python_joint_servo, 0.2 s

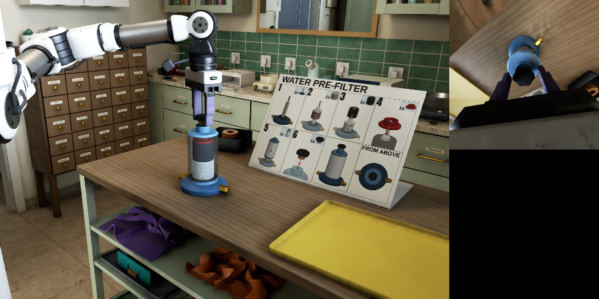R joints -34 100 79 103 77 98 144, 702 -155 1069, -1 0 -100, 57 82 0, 56. Torso joints 683. Camera -143 -632 1314, 85 42 -32, 44 -90 1
arm.servo_j([-0.592, 1.748, 1.380, 1.789, 1.349, 1.718, 2.515])
arm.gripper.move(0.056)
torso.move(0.683)

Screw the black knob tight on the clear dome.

arm.servo_j([-0.599, 1.781, 1.406, 1.789, 1.323, 1.683, 2.062])
